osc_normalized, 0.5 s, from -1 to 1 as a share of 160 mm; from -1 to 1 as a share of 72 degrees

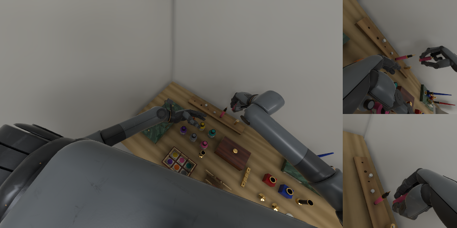R 568 -157 155, 0 -1 -100, 95 32 0, 7, tips 17 34 123, 24 58 124, 6 57 125, -14 43 56. L 441 -13 143, -18 -98 0, -81 14 57, 96, tips 17 13 122, 29 -106 123, 6 -107 124, -13 -40 67. Base. Head 20 60. Camera 113 23 729, 47 17 -87, 34 -94 0

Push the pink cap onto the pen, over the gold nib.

[0.072, 0.169, 0.046, 0.000, 0.002, 0.221, 1.00, -0.006, -0.016, 0.002, 0.000, 0.000, 0.000, 0.000, 0.000, 0.000, 0.000, 0.000, 0.000, 0.000, 0.000, 0.000, 0.000, 0.000, 0.000, -1.00, 0.000, 0.000, 0.000, 0.000, 0.000, 0.000, 0.000, 0.000, 0.000, 0.000, 0.000, 0.000, 0.000, 0.000, 0.000, 0.000, 0.000]
